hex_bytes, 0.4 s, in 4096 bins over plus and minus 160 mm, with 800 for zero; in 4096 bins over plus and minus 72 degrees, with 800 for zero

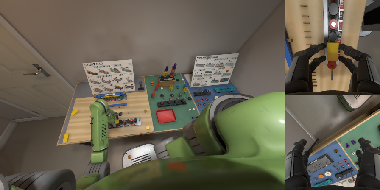R 517 614 170, 0 100 0, -90 0 44, 126, tips 18 -74 147, 18 74 147, -18 74 147, -18 -74 147. L -211 716 225, 8 100 1, 12 0 -99, 34, tips 19 25 146, 18 -25 147, -18 -25 146, -18 25 146. Base. Camera 792, 0 84 55, 100 0 0

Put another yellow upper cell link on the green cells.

8008008008008008000008008008008008008008008008008008008006FA7E76D07F77F989EADC80082D8078007D98018007E280D800828807800800800
